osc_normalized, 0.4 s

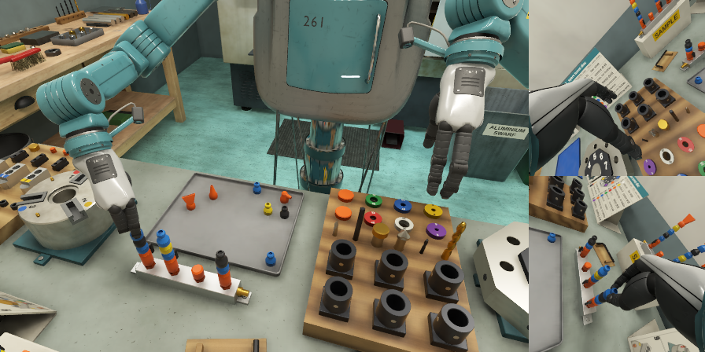R 568 -258 136, 0 0 -100, 71 71 0, 0, tips 15 37 124, 17 60 125, 6 45 63. L 417 193 248, 0 0 -100, -100 0 0, 96, tips 15 12 123, 21 -106 124, 4 -106 125. Base. Camera 844 65 533, -74 -23 -63, -28 96 -2

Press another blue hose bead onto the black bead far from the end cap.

[-0.020, -0.010, -0.119, 0.000, 0.000, 0.000, 0.99, -0.013, -0.022, 0.008, -0.010, 0.022, 0.007, 0.000, 0.000, 0.000, 0.000, 0.000, 0.000, 0.000, 0.000, 0.000, -1.00, 0.000, 0.000, 0.000, 0.000, 0.000, 0.000, 0.000, 0.000, 0.000, 0.000, 0.000, 0.000]
